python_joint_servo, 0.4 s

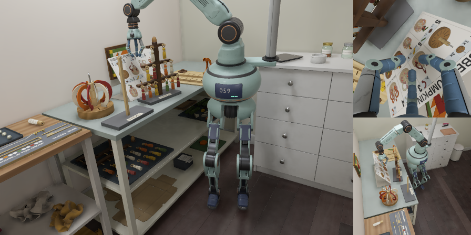R joints 95 37 84 13 61 0, -42 -566 1018, 9 1 -100, -20 -98 -3, 30, tips 0 -23 146, 20 11 147, -19 12 147. Torso joints 288. Base. Camera 1430 140 1283, -87 -28 -40, -28 96 -7
arm.servo_j([1.666, 0.654, 1.462, 0.234, 1.072, -0.006])
arm.gripper.move(0.030)
arm.move_thumb(0.000, -0.023, 0.146)
arm.move_index(0.020, 0.011, 0.147)
arm.move_middle(-0.019, 0.012, 0.147)
torso.move(0.288)
base.move(0.000, 0.000, 0.000)

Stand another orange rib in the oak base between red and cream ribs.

arm.servo_j([1.669, 0.653, 1.464, 0.235, 1.070, -0.009])
arm.move_index(0.020, 0.011, 0.146)
arm.move_middle(-0.019, 0.012, 0.146)
base.move(-0.013, 0.004, 0.000)
